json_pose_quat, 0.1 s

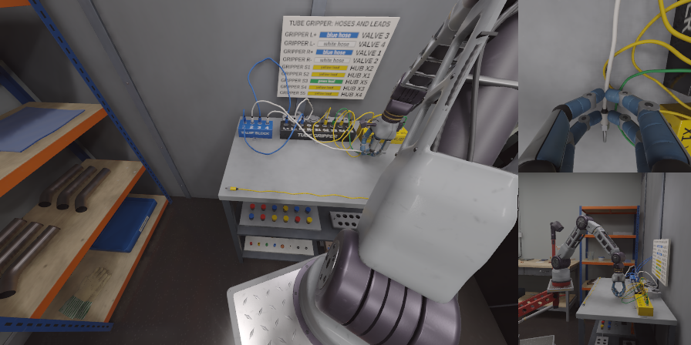R 668 -423 39, 4 1 -100, 93 -38 3, 0, tips 19 -7 146, 18 8 145, -18 11 145, -18 -11 145. Camera 287 166 500, 64 -20 -74, -30 -95 0
{"arm": {"position": [0.668, -0.423, 0.039], "rotation": [0.008, 0.830, 0.558, 0.018], "gripper": 0.000, "thumb": [0.019, -0.007, 0.146], "index": [0.018, 0.008, 0.145], "middle": [-0.018, 0.011, 0.145], "ring": [-0.018, -0.011, 0.145]}}

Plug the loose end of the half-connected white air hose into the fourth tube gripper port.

{"arm": {"position": [0.677, -0.408, 0.089], "rotation": [0.046, 0.825, 0.563, 0.023], "thumb": [0.019, 0.023, 0.127], "index": [0.018, -0.029, 0.119], "middle": [-0.018, -0.029, 0.118], "ring": [-0.018, 0.027, 0.119]}}
